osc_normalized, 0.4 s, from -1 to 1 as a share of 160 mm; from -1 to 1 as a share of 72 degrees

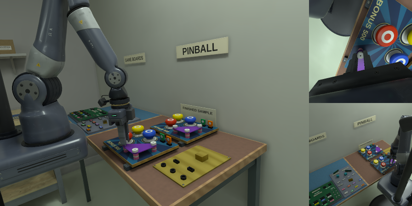R 276 -146 56, 0 0 -100, 75 66 0, 19. Base. Camera 12 -725 312, 56 80 -21, 80 -59 -9

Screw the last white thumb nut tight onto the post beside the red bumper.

[-0.002, -0.003, -0.015, 0.000, 0.000, 0.000, 1.00, 0.000, 0.000, 0.000]
